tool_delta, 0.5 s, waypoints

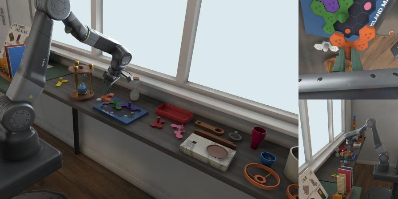R -183 511 1131, -36 93 11, -29 0 -96, 12. Base. Camera 604, 4 43 90, 100 -9 0

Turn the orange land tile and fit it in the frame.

R503500505500501500488
